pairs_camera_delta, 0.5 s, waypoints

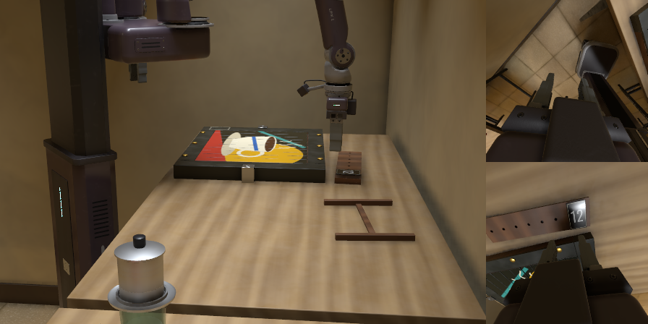R 234 -46 1559, 0 96 27, -18 27 -95, 44. L -340 -272 2009, 0 96 26, 56 22 -80, 50. Base. Camera 456, 0 -96 -26

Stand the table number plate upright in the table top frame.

R: position x=+34 y=+10 z=-34 rotation rx=+0.0 ry=+0.0 rz=+0.1 grip=+5 | L: position x=+2 y=+0 z=+0 | base forward=+0 left=+0 turn_left=+0.0
